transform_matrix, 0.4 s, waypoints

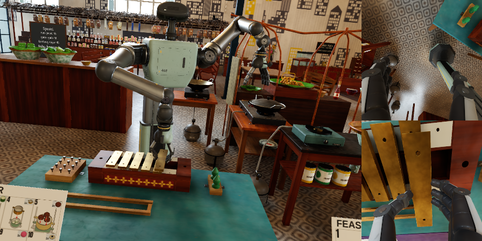R 473 -155 951, 1 0 -100, 42 91 0, 36, tips 0 -27 145, 23 26 146, 0 26 146, -23 26 146. L 314 464 1305, 0 0 -100, 0 -100 0, 126, tips 0 76 145, 23 -74 147, 0 -74 147, -23 -74 147. Base. Camera 1542 -545 1517, -87 39 -31, 38 92 9
right matrix: -0.907 0.421 0.007 0.473 0.421 0.907 -0.002 -0.155 -0.007 0.001 -1.000 0.951; gripper: 0.036; thumb: 0.000 -0.027 0.145; index: 0.023 0.026 0.146; middle: 0.000 0.026 0.146; ring: -0.023 0.026 0.146
left matrix: 1.000 0.000 -0.004 0.314 0.000 -1.000 -0.001 0.464 -0.004 0.001 -1.000 1.305; gripper: 0.126; thumb: 0.000 0.076 0.145; index: 0.023 -0.074 0.147; middle: 0.000 -0.074 0.147; ring: -0.023 -0.074 0.147
base: 0.000 0.000 0.000

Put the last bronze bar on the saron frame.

right matrix: -0.911 0.413 0.009 0.456 0.413 0.911 0.005 -0.086 -0.006 0.009 -1.000 0.929; gripper: 0.021; thumb: 0.000 0.004 0.131; index: 0.023 0.007 0.140; middle: 0.000 0.009 0.141; ring: -0.023 0.008 0.141
left matrix: 1.000 0.000 -0.002 0.314 0.000 -1.000 -0.001 0.465 -0.002 0.001 -1.000 1.304
